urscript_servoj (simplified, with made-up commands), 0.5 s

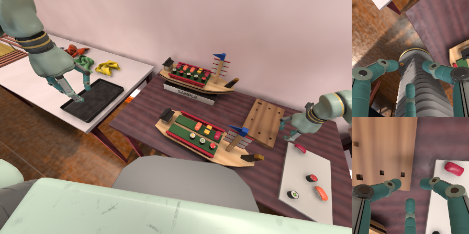R joints 82 71 -98 96 -124 81 -33, 470 -479 121, 13 -5 -99, -80 -60 -7, 36, tips 0 -26 147, 23 13 147, -23 13 147. L joints 116 73 -95 118 -121 131 -25, 372 384 359, 0 0 -100, 92 -40 0, 46, tips 0 31 146, 27 -16 147, -27 -16 147. Torso joints 436. Base. Camera 98 10 662, 58 8 -81, 14 -99 0
right: servoj([1.4233, 1.2470, -1.7144, 1.6771, -2.1696, 1.4223, -0.5698])
right: rq_move(190)
right: set_thumb([0.000, -0.026, 0.147])
right: set_index([0.023, 0.013, 0.147])
right: set_middle([-0.023, 0.013, 0.147])
left: servoj([2.0317, 1.2786, -1.6525, 2.0530, -2.1177, 2.2928, -0.4372])
left: rq_move(173)
left: set_thumb([0.000, 0.031, 0.146])
left: set_index([0.027, -0.016, 0.147])
left: set_middle([-0.027, -0.016, 0.147])
set_torso([0.436])
set_base([0.000, 0.000, 0.0000])

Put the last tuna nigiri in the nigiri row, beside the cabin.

right: servoj([1.2529, 1.3568, -1.6752, 1.4160, -1.9124, 1.0902, -0.9147])
right: rq_move(189)
right: set_index([0.023, 0.012, 0.147])
left: servoj([2.0308, 1.2774, -1.6533, 2.0509, -2.1184, 2.2924, -0.4381])
left: rq_move(172)
left: set_thumb([0.000, 0.031, 0.147])
set_base([0.000, 0.000, -0.0002])
